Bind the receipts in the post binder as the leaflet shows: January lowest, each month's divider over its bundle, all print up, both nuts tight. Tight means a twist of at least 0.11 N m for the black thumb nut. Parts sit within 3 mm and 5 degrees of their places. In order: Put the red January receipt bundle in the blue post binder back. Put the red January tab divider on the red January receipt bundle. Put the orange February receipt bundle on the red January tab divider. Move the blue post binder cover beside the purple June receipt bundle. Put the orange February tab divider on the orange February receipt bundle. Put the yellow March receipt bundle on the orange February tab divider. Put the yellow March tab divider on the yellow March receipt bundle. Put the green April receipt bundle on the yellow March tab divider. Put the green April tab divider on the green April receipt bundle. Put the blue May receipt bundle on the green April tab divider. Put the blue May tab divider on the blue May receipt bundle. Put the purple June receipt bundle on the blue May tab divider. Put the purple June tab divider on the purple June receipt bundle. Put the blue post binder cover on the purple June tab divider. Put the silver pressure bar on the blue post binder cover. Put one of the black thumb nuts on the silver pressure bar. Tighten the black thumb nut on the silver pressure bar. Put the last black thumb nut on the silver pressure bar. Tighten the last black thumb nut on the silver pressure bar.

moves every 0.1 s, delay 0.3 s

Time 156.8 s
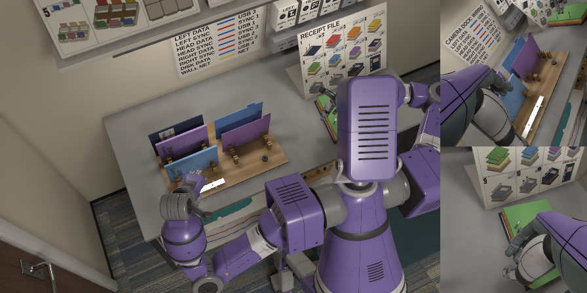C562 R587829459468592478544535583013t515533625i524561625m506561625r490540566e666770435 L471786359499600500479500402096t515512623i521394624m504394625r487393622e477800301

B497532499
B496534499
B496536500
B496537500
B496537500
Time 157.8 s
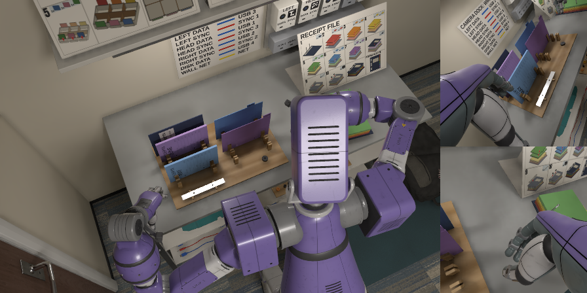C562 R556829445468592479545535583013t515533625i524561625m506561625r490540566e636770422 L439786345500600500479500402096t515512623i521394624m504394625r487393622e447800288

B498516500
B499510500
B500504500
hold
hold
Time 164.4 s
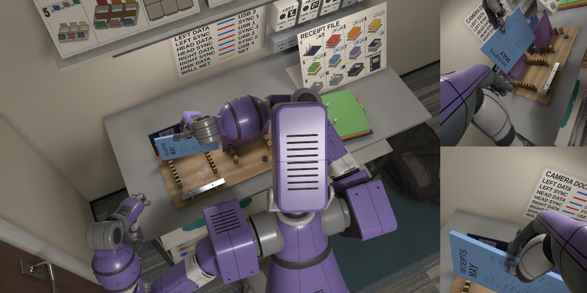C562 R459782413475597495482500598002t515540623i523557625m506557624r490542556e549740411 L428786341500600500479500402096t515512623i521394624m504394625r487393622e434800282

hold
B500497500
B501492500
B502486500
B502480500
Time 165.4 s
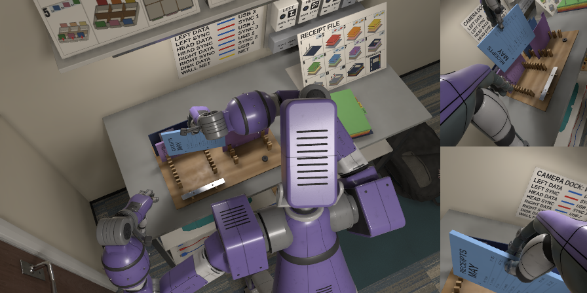C562 R466780416475597496483500599002t515540623i523557625m506557624r490542556e556738413 L435786344500600500479500402096t515512623i521394624m504394625r487393622e442800286

B503464500
B503464500
B504465500
B504468500
Rt502522490r500501500 B503472500
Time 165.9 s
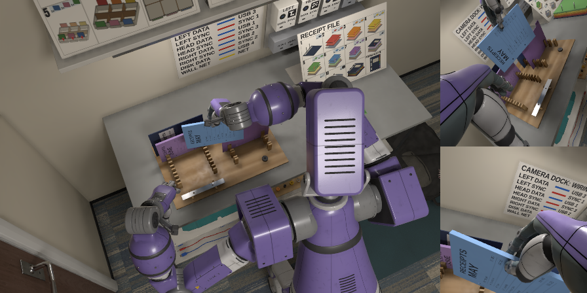C562 R483780424475597496483500598002t515540623i523557625m506557624r490542556e573738421 L452786351500600500479500402096t515512623i521394624m504394625r487393622e459800293

B502475500
B502480501
B502486500
B501492500
hold
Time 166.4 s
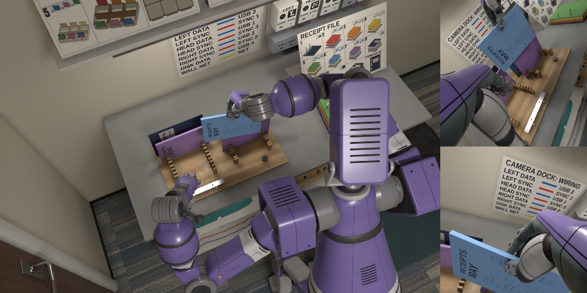C562 R498780430475597496483500598002t515540623i523557625m506557624r490543556e588738428 L467786358500600500479500402096t515512623i521394624m504394625r487393622e474800300

hold
hold
hold
hold
hold
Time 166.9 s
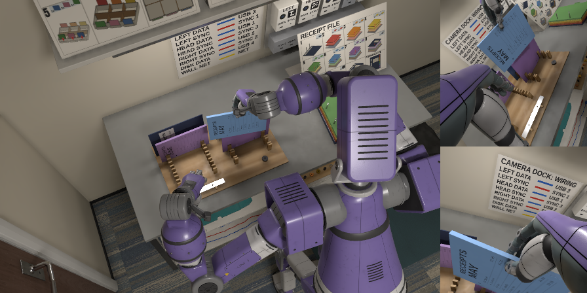C562 R502780432475597496483500598002t515540623i523557625m506557624r490543556e592738429 L471786360500600500479500402096t515512623i521394624m504394625r487393622e478800301

hold
R513505502497503500500
R527510504493506500500
R541516506490508500500
R548519507488510499500
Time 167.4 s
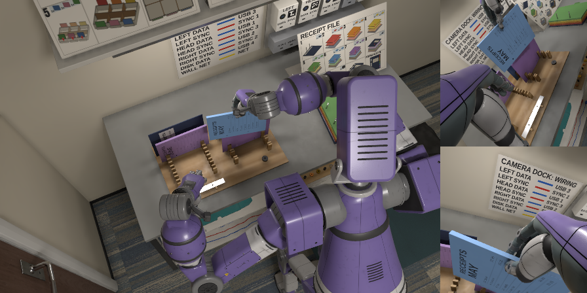C562 R502780432475597495483500599002t515540623i523557625m506558624r490543556e592738429 L471786360500600500479500402096t515512623i521394624m504394625r487393622e478800301

R552521507487511499500
R553522507486512500500
R554523506485512501500
R553524506485512501500
R553524506485513502500
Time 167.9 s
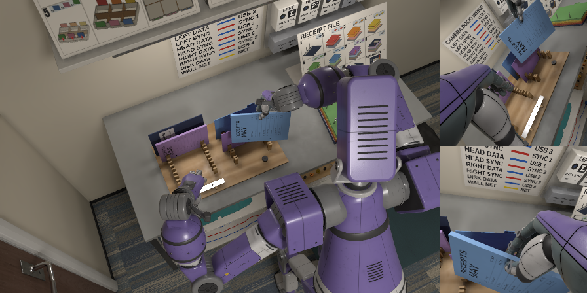C562 R526790435473594481500520598002t515540623i523557625m506558624r490543556e609743439 L471786360500600500479500402096t515512623i521394624m504394625r487393622e478800301

R553524506484514503500
R554523506484514505500
R553522506484514506500e560522487
R552522507484515506500e560519481
R550522508485515507500e558519475
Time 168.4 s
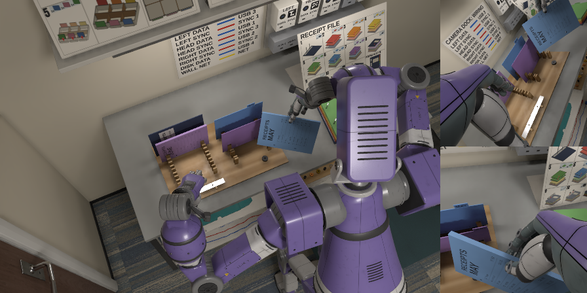C562 R553802439462585463521547586002t515540623i523557625m506558624r490543556e638755444 L471786360500600501479500402096t515512623i521394624m504394625r487393622e478800301

R547520510486515508500e552518472
R546519511486515509500e549515468
R544517512486515510500e542512467
R542515514487515510500e537507467
R539514516489514511500
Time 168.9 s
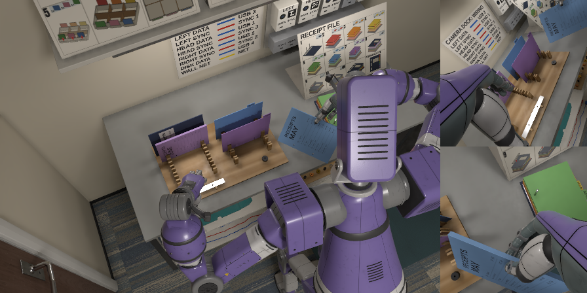C562 R579813444441567455534571562002t515540623i523557625m506558624r490543556e669766434 L471786360500600500479500402096t515512623i521394624m504394625r487393622e478800301

R538512518490514511500
R538511520490514512500
R536510520491514512500
R536509523492515512500
R535508525493514512500
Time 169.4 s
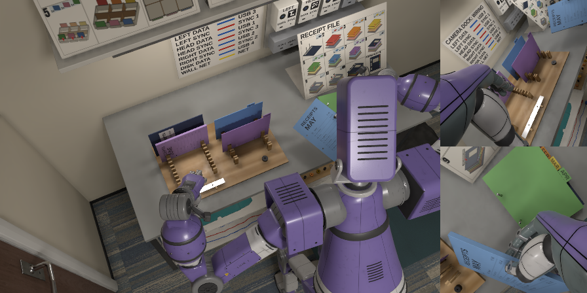C562 R599820454419544461532588534003t515539623i523556624m506558624r490543556e689771418 L471786360500600500479500402096t515512623i521394624m504394625r487393622e478800301

R535508526493514513500
R535507528494514513500
R535507529495514513500
R532508528496513512500
R525512522497510509500
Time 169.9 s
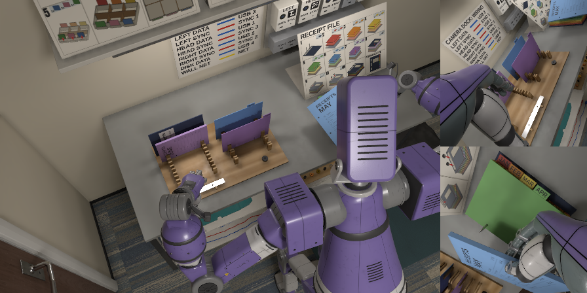C562 R617824468404519480517598514003t515539623i523556624m506557624r490543556e695772410 L471786360500600500479500402096t515512623i521394624m504394625r487393622e478800301

R517515515498507506500
R508511508t504524489
hold
R500500500500500501500
hold
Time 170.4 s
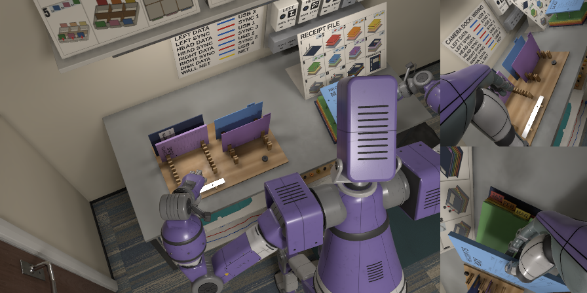C562 R630829481400503497502600505003t514539623i523556624m506557624r490543556e694776411 L471786360500600500479500402096t515512623i521394624m504394625r487393622e478800301

hold
hold
hold
R499499499
R498499499
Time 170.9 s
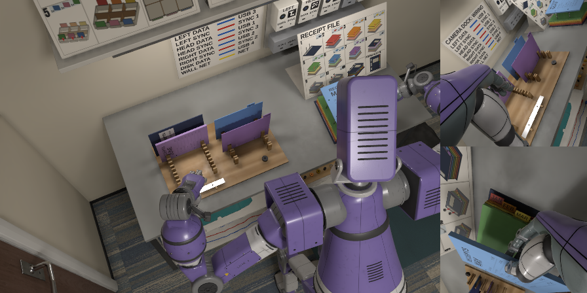C562 R630829481400502497502600506003t515539623i523556624m506557624r490543556e693777411 L471786360500600500479500402096t515512623i521394624m504394625r487393622e478800301

hold
hold
hold
R501502499497501502500
R502506499495501503500
R501507499496501503500
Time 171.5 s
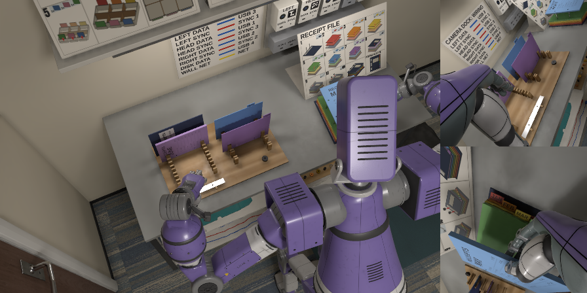C562 R629829481400502497502600505003t515539623i523556624m506557624r490543556e693777411 L471786360500600500479500402096t515512623i521394624m504394625r487393622e478800301

R500507500497500502500
R501506500
R500506499
R500506499e499499501
R500506500e498499502
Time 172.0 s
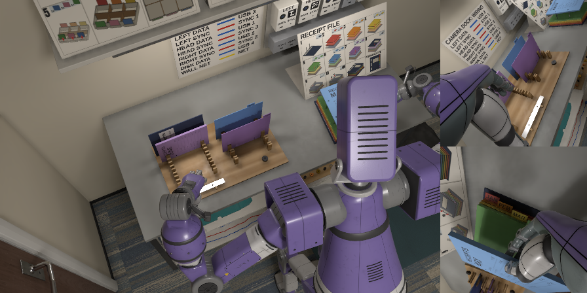C562 R630832481400499498499600500003t515539623i523556624m506557624r490543556e692779412 L471786360500600500479500402096t515512623i521394624m504394625r487393622e478800301

hold
R500502500
hold
hold
R499500500501500495500t503518492i499492497m500493497
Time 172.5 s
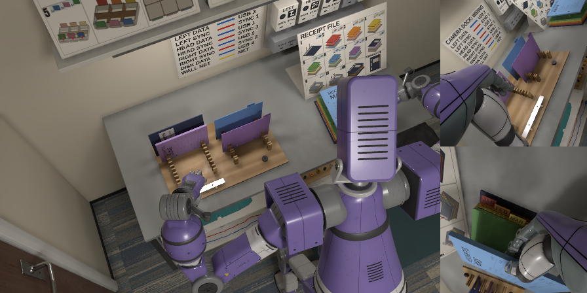C562 R630835481400499498499600499003t515539623i523556624m506557624r490543556e691779413 L471786360500600500479500402096t515512623i521394624m504394625r487393622e478799301

R499501500503500491500t501506498i500497499m500497499
R498502499503500488500t500499500i500501500m500501500
R497503499503500485500t500499500
R497503499504500484500t500498500i499502500m500502500
R497503499504500484500t500498500i500502500m500502500
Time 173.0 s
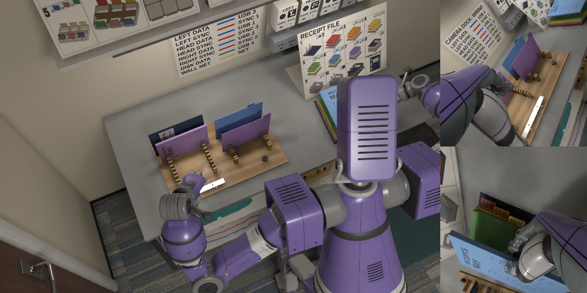C562 R630836481400505498505600501003t515539623i524557624m507557624r490543556e692778413 L471786360500600500479500402096t515512623i521394624m504394625r487393622e478800301

R497502499504500484500t500494500i500505500m500505500r500499501
R497503500504500484500t500494500i500506500m500506500r500498505
R497503500504500485500t500495501i500506501m500506501r500497507
R497503500504500485500t500497501i500504500r500498507
R498503499504500484500m500500501r500499505
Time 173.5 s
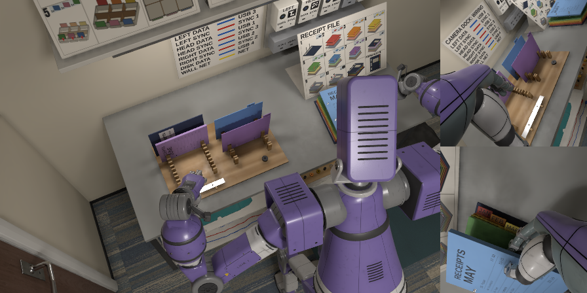C562 R629838480406533500533594509011t515535624i523561625m506562624r490543556e693774411 L471786360500600500479500402096t515512623i521394624m504394625r487393622e478800301

R498503499504500484500t500499500
R497503500504500485500m500497500r500500502
R498503500503500486500i500498500
R504501501502500490500
R511499503502500493500i501497500
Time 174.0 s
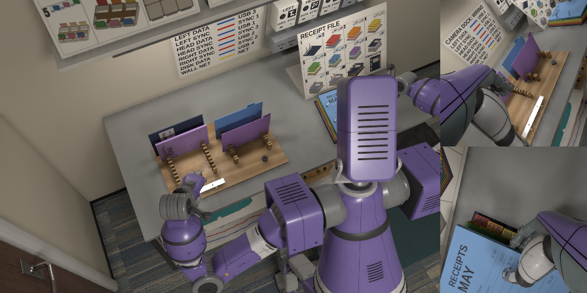C562 R628841480419558504558580517023t515530624i523569625m506567626r490540565e693773413 L471786360500600500479500402096t515512623i521394624m504394625r487393622e478800301

R513492503502500493500
R507483501502499492500i500497500
R490479494502494490500
R475480487502487489500e493491511
R462483482502482490500e488494516
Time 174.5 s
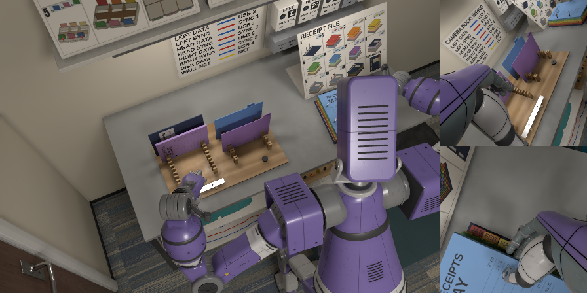C562 R632841481431572507571567521021t515529624i524566625m506565626r490540566e692772414 L471786360500600500479500402096t515512623i521394624m504394625r487393622e478800301

R457487479501479491500e485496519
R454489479501478492500
R452488481501477492500
R452488484502477492500
R451488486503477492500
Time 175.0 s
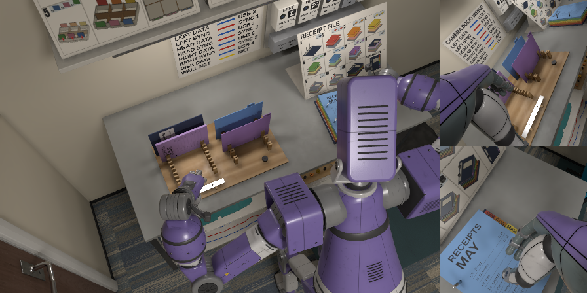C562 R619832473444583496574553541020t515529624i524565625m506564625r490540566e687769420 L471786360500600500479500402096t515512623i521394624m504394625r487393622e478800301

R448486488504477493500
R447485490505477494500
R446485492506477494500e454489525
R447486494506478494500
R445485496506478495500
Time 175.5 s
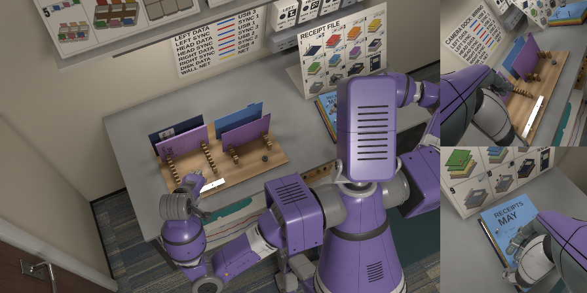C562 R594826463462590481557539572020t515529624i524565625m506564625r490540566e671767433 L471786360500600500479500402096t515512623i521394624m504394625r487393622e477800301

R446486498506479496500
R445486500507480497500
R446486500507481497500
R445487501507481498500
R446489502506482499500
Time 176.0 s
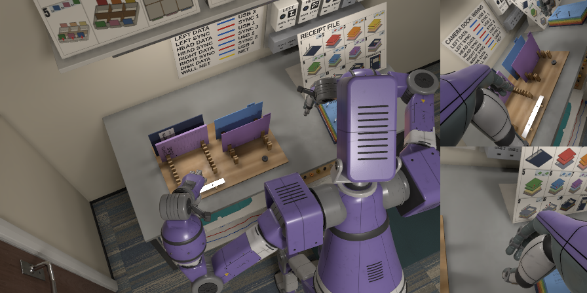C562 R566818459480596479526526593020t515529624i524565625m506564625r490540566e645762443 L471786360500600500479500402096t515512623i521394624m504394625r487393622e478800301

R445492503506482499500
R446494503507483500500
R445496504507483500500
R445499504507483501500
R445501505507484501500
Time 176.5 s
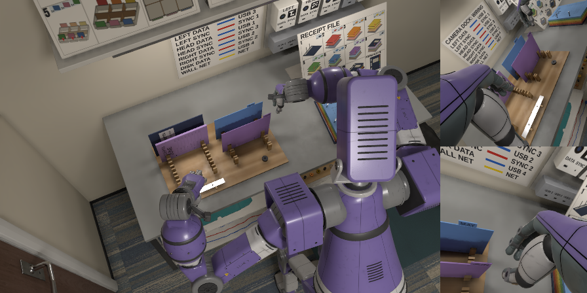C562 R538812459490598485493514599020t515529624i524565625m506564625r490540566e620759444 L471786360500600500479500402096t515512623i521394624m504394625r487393622e478800301

R449505504506485502500
R464512503504489502500
R481519502503495501500e487520494
R493514502502498501500
R498506501
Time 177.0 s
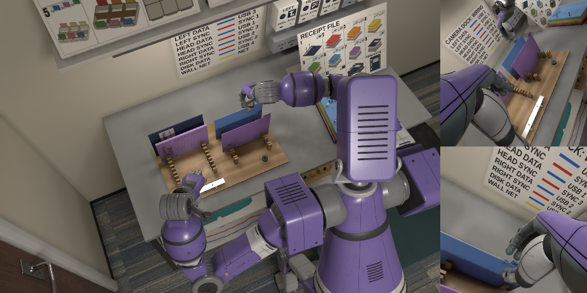C562 R509812460493600494463503593020t515529624i524565625m506564625r490540566e597760437 L471786360500600500479500402096t515512623i521394624m504394625r487393622e478800301

R501501501
hold
R500501501t500502500i500497500m500497500
R500507501499500500500t500504500i500495500m500495500
R500513501498500499500t500504500i500495500m500495500
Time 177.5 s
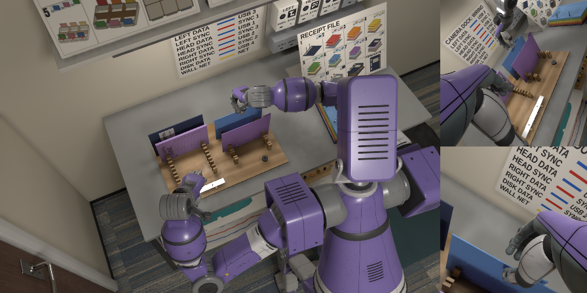C562 R504817460492600496458500591020t515529624i524565625m506564625r490540566e594765436 L471786360500600500479500402096t515512623i521394624m504394625r487393622e478799301

R500516501t500501500i500499500m500499500
R500514501t501508498i499496499m500496498r500500499
R500508500t500501500i500499500m500499500r500500501
R500503500t500505499i500497499m500497499r500500499
Rt501511496i499494498m499494498r500500497
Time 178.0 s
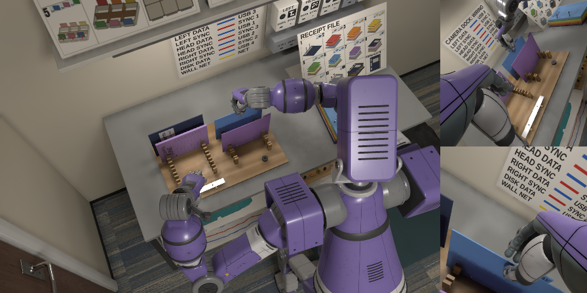C562 R504821461493600495458502591012t515533624i524560625m506560625r490540566e593768435 L471786360500600500479500402096t515512623i521394624m504394625r487393622e478799301

Rt500499500i500501500m500501500r500500499
Rt500495501i500500501m500500501r500500501
Rt500496501i501503501m500502501
Rt500504499i500498499m500497499r500500499
Rt501512496i499495498m500494497r500500497
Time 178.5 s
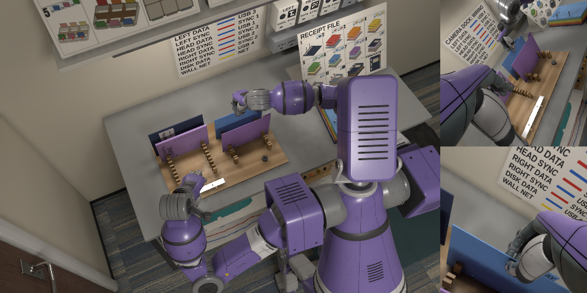C562 R504823461493600495458502591000t515540622i523555624m506555624r490540564e593769435 L471786360500600500479500402096t515512623i521394624m504394625r487393622e478799301

Rt500502501i500497501m500496501r500500501
Rt500494502m500503502
Rt500498501i500503501m500501501r500500502
Rt501509497i499497498m500495498r500500498
Rt501517495i499494497m499491496r500500497
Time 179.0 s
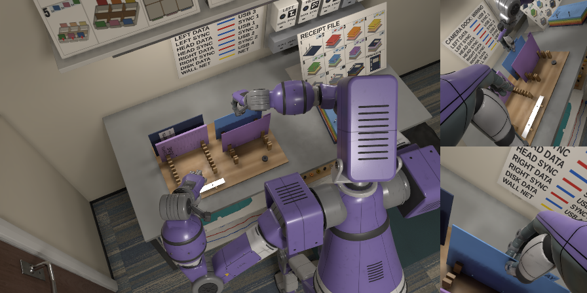C562 R504823461493600495458502591000t515540623i523554624m506554624r490540564e593769435 L471786360500600500479500402096t515512623i521394624m504394625r487393622e478799301

Rt499498501i501499500m500500501r500500501
R500498500t500499501i500501501m500499500r500500502
R500487500t501505498i499499499m500496498r500501500
R500473500t502513495i499495498m500493496r500500497
R500461500t501514494r500500497
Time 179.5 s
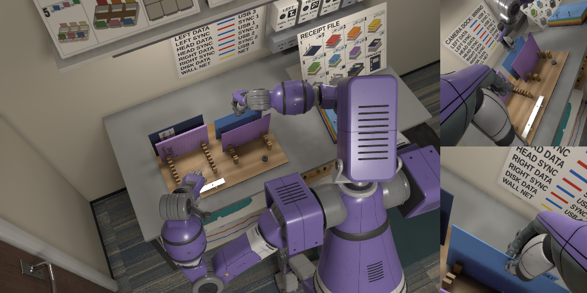C562 R504823461493600495458502591000t515540624i523554625m506553625r490540564e593769435 L471786360500600500479500402096t515512623i521394624m504394625r487393622e478799301

R503455500499501500500t501513495i499495498m499493497r500500497
R515454499496504499500r500500497
R529457497494507498500
R537458495493508498500i499494498r500500497
R538460495492508498500
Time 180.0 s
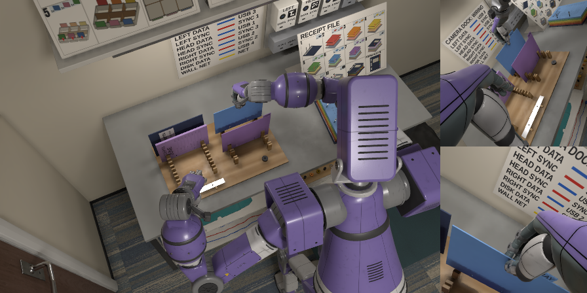C562 R504808461493600495459502591000t516541623i523553624m507553625r490540562e594761436 L471786360500600500479500402096t515512623i521394624m504394625r487393622e478799301

R540459495491509497500
R541464495491510497500r500501498
R546479494489511497500
R551497493488513498500
R553512493487514498500i499495498r500501499
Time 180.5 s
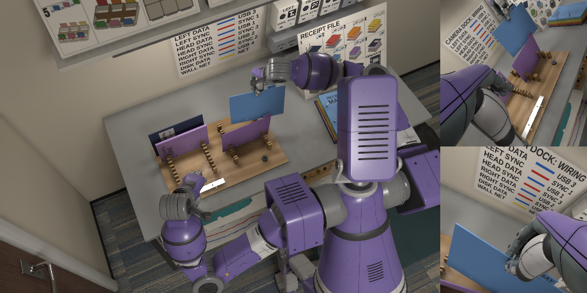C562 R522786459495598483472515595000t516541623i523553625m506552625r490541559e606749439 L471786360500600500479500402096t515512623i521394624m504394625r487393622e478799301

R553520493487514499500
R552524492486514499500
R552526492485515500500
R551527492485515501500
R550528493485516502500
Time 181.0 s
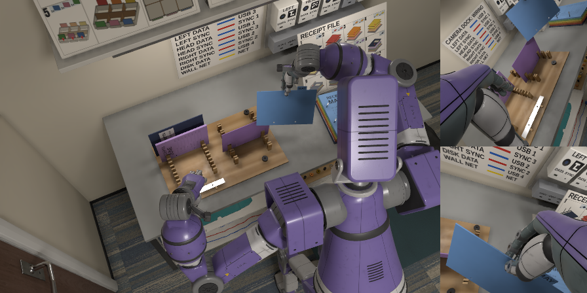C562 R548785456492593465495534594000t516540623i523553625m506552625r490542557e627750443 L471786360500600500479500402096t515512623i521394624m504394625r487393622e478799301

R549528494485517503500
R547527495485517504500
R543525497486516505500
R541524498486516505500
R539523500487516506500
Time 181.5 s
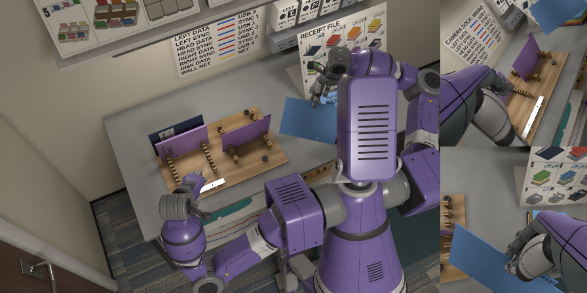C562 R574798452476581446519558579000t516540623i523553625m506552625r490542556e653761441 L471786360500600500479500402096t515512623i521394624m504394625r487393622e478800301

R536521503488516507500
R533519505489515508500
R532519507489516508500
R531518509489516509500
R528516512491515509500
